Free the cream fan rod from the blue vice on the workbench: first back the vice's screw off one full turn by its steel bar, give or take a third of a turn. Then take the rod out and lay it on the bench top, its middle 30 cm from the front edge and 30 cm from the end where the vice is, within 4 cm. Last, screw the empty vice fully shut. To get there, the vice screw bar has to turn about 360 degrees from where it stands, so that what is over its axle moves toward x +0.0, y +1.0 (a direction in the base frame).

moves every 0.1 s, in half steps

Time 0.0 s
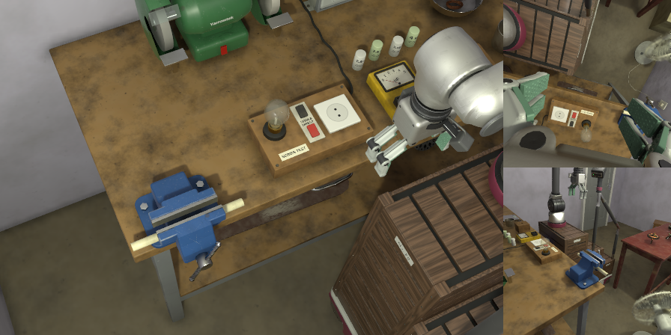C562 R573736384501600500410501457112

R501498498500500500460
R489504501503494500460
R469516503507482501460
R449528502512474502500
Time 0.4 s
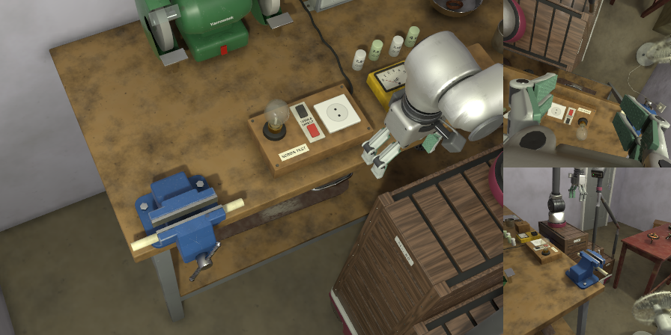C562 R569739385501600503414502449084

R438534501516468500460
R434538495520466498460
R435538488523468498460
R439538484525470497460
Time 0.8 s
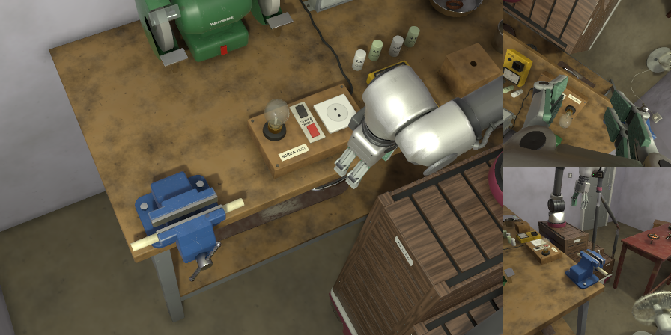C562 R555747384501598517428513432060

R441538481528470497460
R445538476529470496460
R447536473529472496472
R449534471529474496500
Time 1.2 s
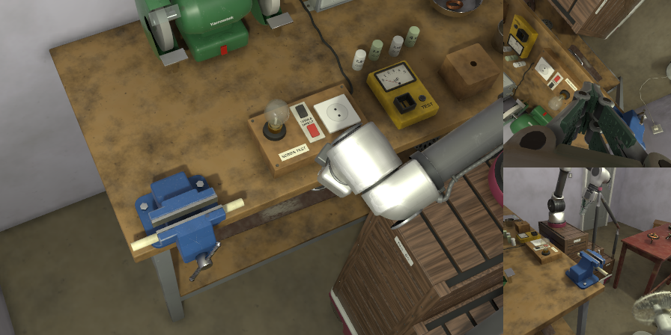C562 R543755379499593537444531423000

R449534471529474496500
R451534468531474494500
R452534467532476495500
R454534465532476495500
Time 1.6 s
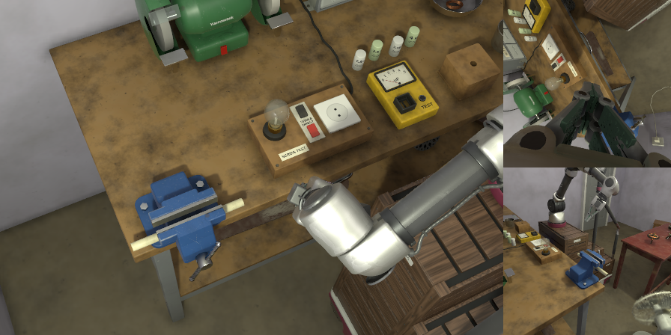C562 R532763373495582557460550423000

R455534466532476495500
R457532465532478495500
R458532463532478495500
R457532460532478495500
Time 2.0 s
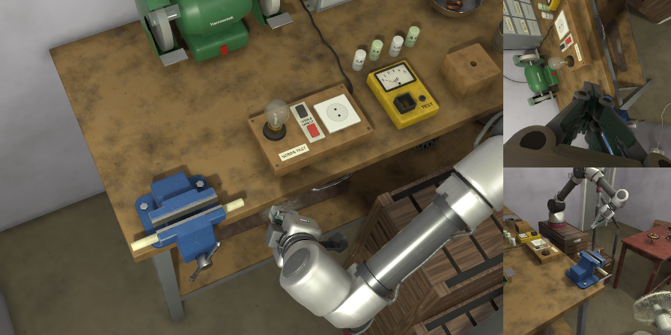C562 R522770366489568573475569432000

R456532462535478495500
R457532460535478495500
R459532459535478495500
R460530460535478495500
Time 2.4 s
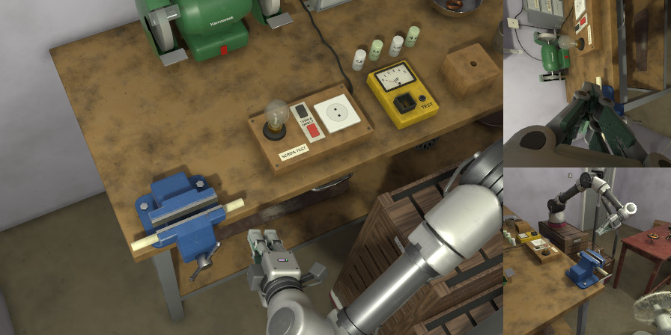C562 R513778357479549585489585449000

R459530459535480495500
R459530459534480496500
R460530457534480496500
R462530458535480495500
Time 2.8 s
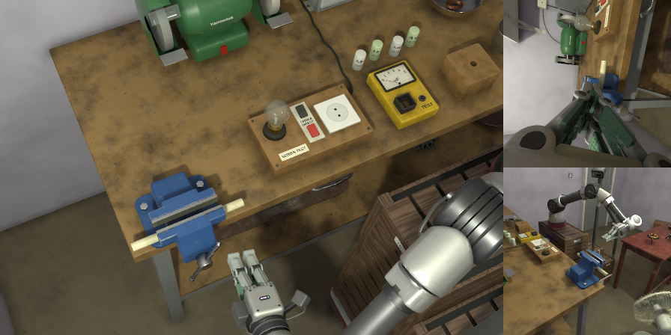C562 R504784349468528591498595470000

R460530457535480495500
R465526464529482496500
R474518471524484496500
R485510483515490497500
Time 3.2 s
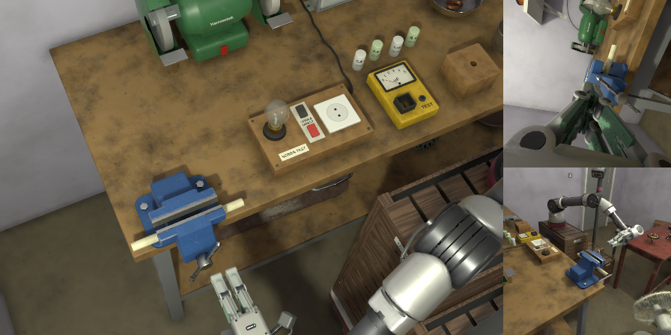C562 R497790342459512590505599489000

hold
hold
hold
hold
hold
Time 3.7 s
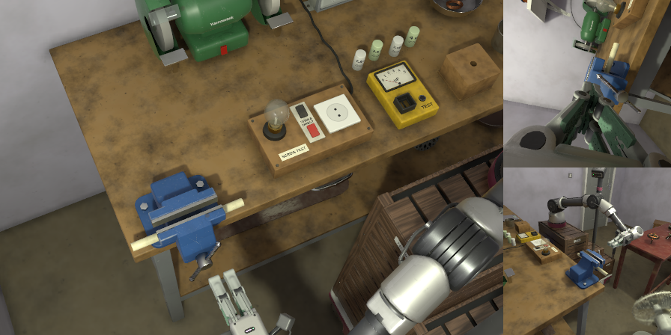C562 R496790341458511590505599490000

hold
R503494500
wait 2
R503496500
hold
R506500502
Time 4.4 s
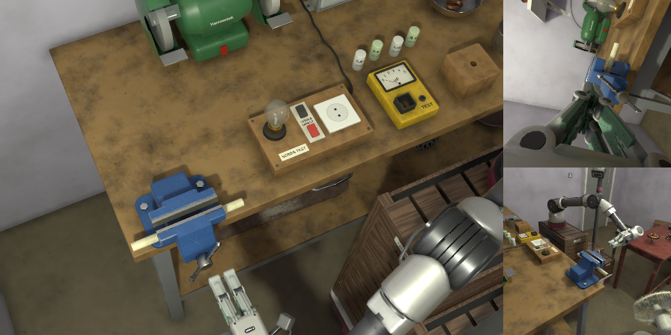C562 R496790341458511590505599490000

R510516513503500503500
R517536527505498504500
R523554542507498503500
R528564548509500505500
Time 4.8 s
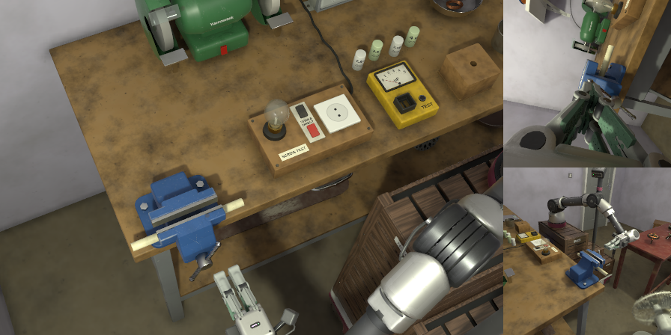C562 R499797347457507590503600494000

R528570554509502505500
R523566557507500503500
R505544563506500502500
R488518562
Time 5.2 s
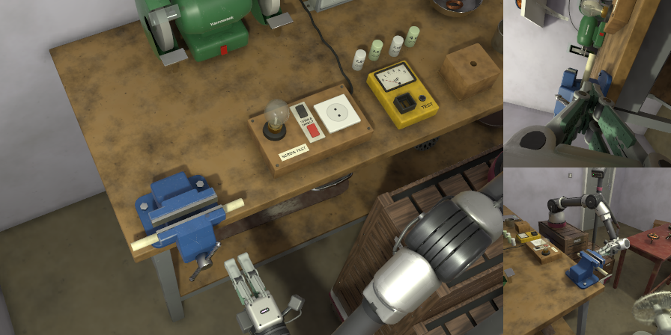C562 R503810359457500590500600500000

R480492543
R480474522500498500500
R476464501500496500500
R469462488500492500500
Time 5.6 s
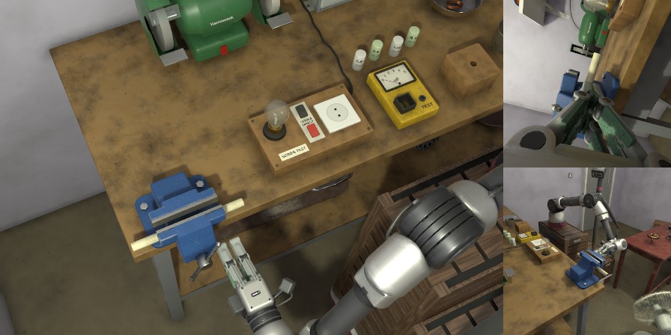C562 R498807365456500590500600500000

R449466471500486500500
R426468461500480503500
R411478454500478503500
R401490451500476503500
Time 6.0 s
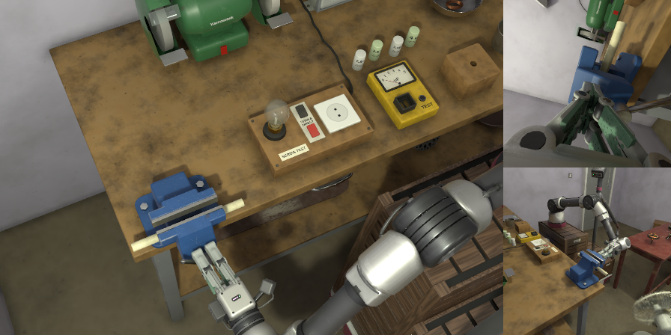C562 R484802358446500584500600500000

R410524458500480500500
R427548464500484500500
R458574476
R494590495
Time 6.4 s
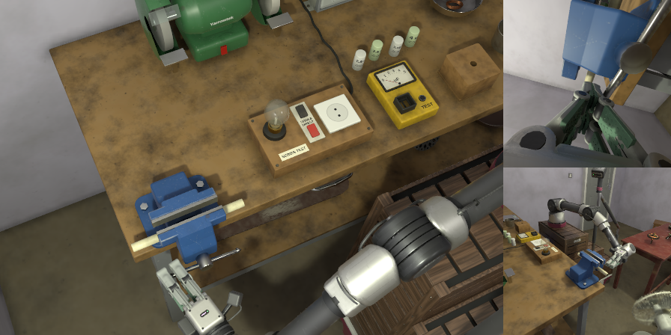C562 R469811352438501579500600500000

R532590511502500501500
R564572526500506500500
R588550535500514500500
R602528539500522500500
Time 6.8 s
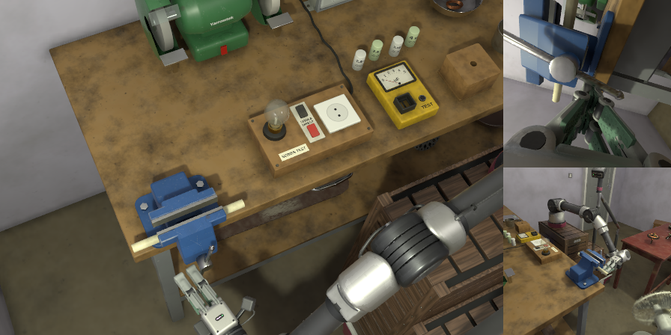C562 R479826356442500581500600500000

R604502540500526500500
R600478542499524502500
R576442533499518502500
R552420522500512500500
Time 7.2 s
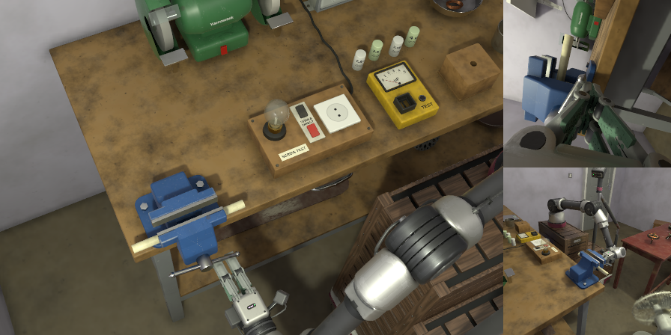C562 R497822363453500588500600500000

R528418510
R504426498
R491438492500500503500
R489460491
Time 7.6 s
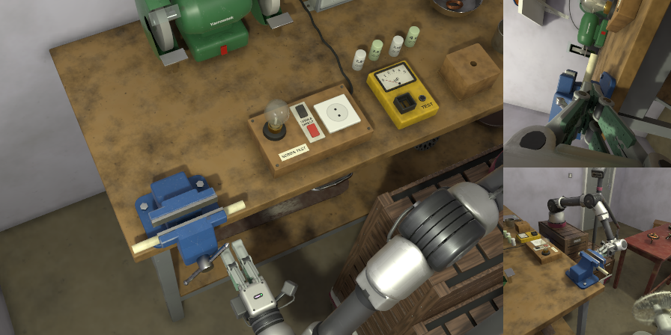C562 R499808364456500590501600500000

R508490499
R531514512499502502540
R544516531500502500540
R543504545500502500540
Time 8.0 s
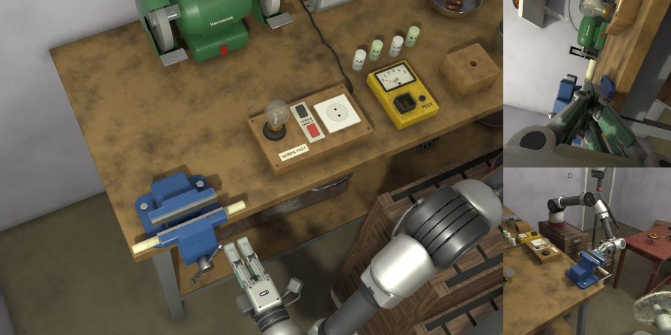C562 R504809366456500590500600500000

R533496542500502500540
R522492530500504500540
R511494514500502500517
hold
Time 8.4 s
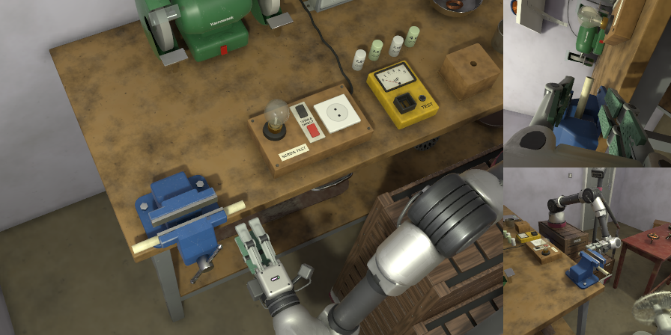C562 R508808373457500590500600500052

hold
R500496503500502500488
R492496519
R483496537
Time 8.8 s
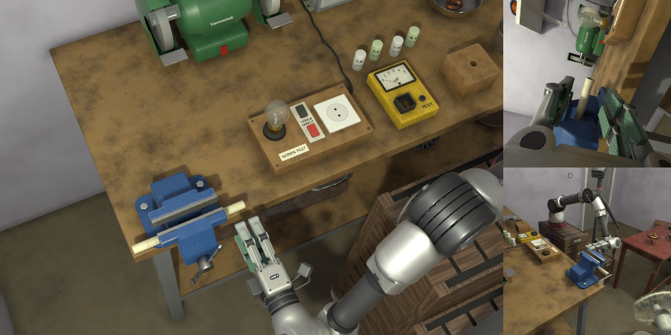C562 R508808375458500591500600500052

R478496549
R480496550
R483496540
R487496528
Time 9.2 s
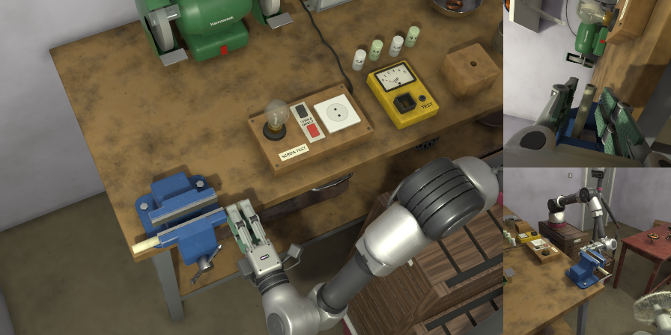C562 R503808385458500591501600500040

R495496516
hold
hold
R503498497500498500460
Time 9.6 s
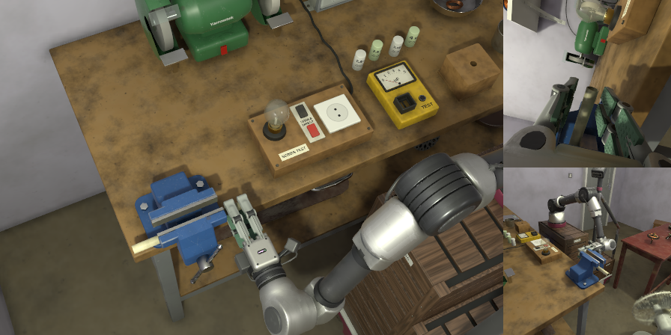C562 R502808387458500591500600500040

hold
hold
R503496500
hold
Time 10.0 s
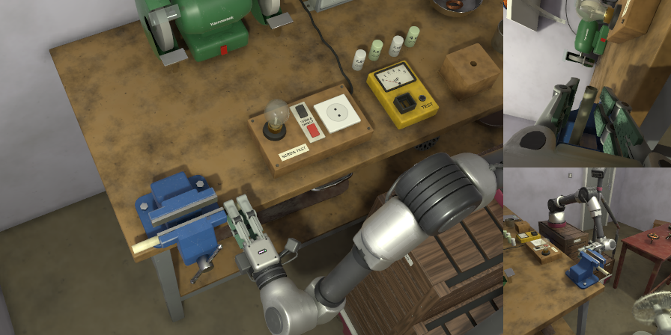C562 R502808387457500590501600500028

hold
hold
hold
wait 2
R503478503
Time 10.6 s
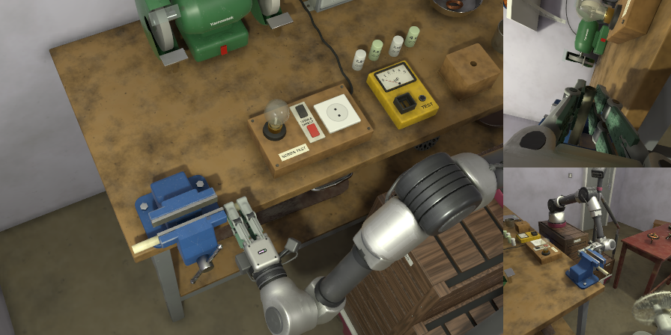C562 R502808387457501590501600500017

R503458505
R508444506
R511438506500502503500
R513436506
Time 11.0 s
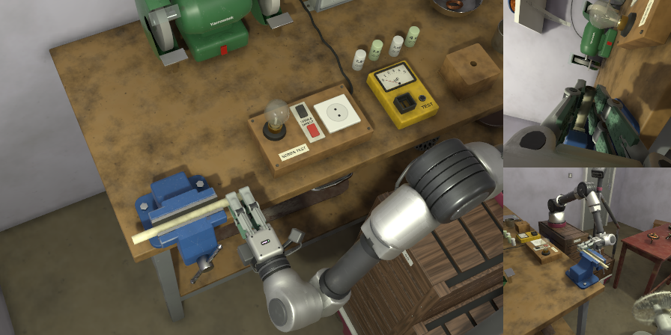C562 R503797388457500590501600500017

R515438504
R513448503
R509462502
R504478501
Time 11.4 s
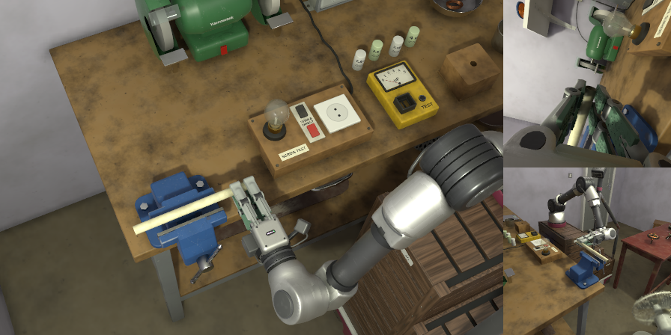C562 R505788389457500590501600500017

hold
hold
hold
R498496522491500498500
R489494545482500493500
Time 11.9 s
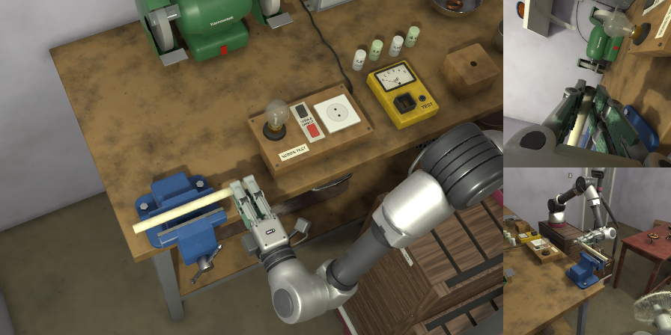C562 R505788390457502590501600498017

R482492570472500490500
R477492582467498486500
R477490589466500485500
R475490588466500485500
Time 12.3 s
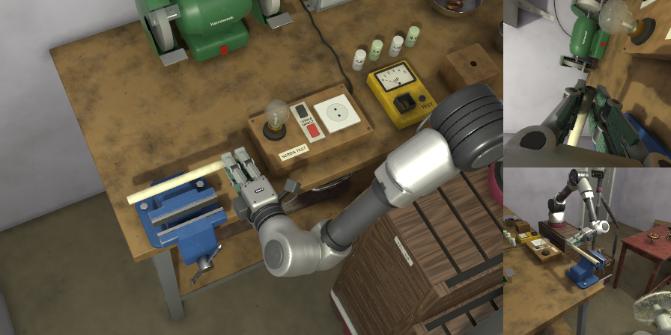C562 R500787407459525588511597477017

R475490588464500487500
R477490589464500487500
R478490588466498485500
R479492586466498485500
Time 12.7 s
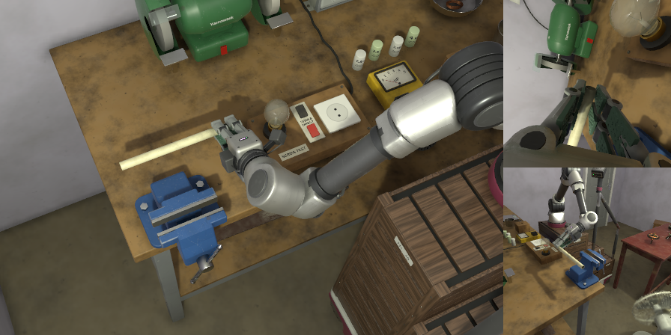C562 R494787426464551578522586454017

R483496584464500487500
R489500584464500487500
R497504583467500486500
R504508581467500486500
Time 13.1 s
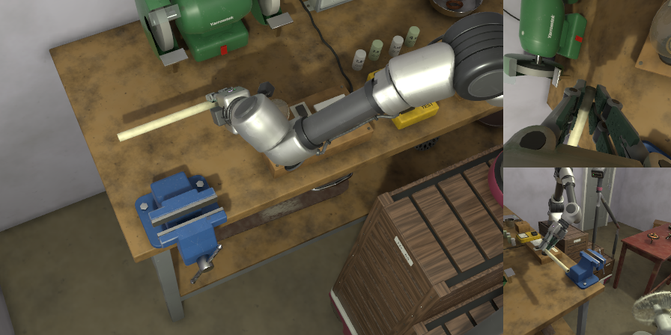C562 R492788444471573562531569434017

R514514578467500486500
R522520577466500485500
R533528573466502485500
R540534571466502485500
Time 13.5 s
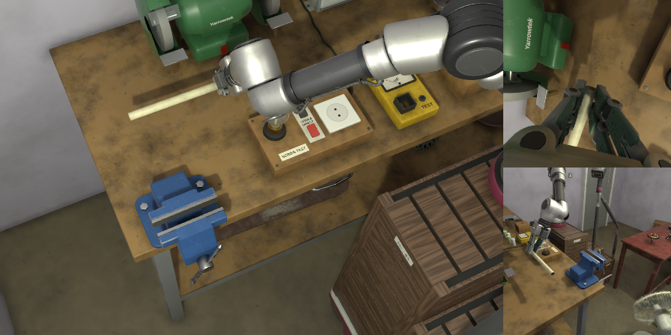C562 R496793460480588542538547420017

R545540568467500484500
R545544565467500484500
R538554554467500484500
R530564542469500485500
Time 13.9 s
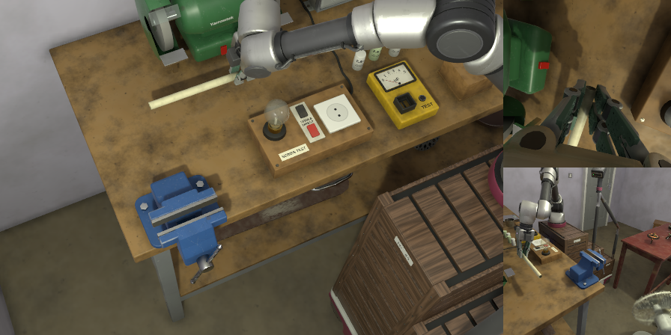C562 R504803474491598519542521412017

R518570525472500487500
R508566512475500490500
R505552504482500493500
R503538503490502497500
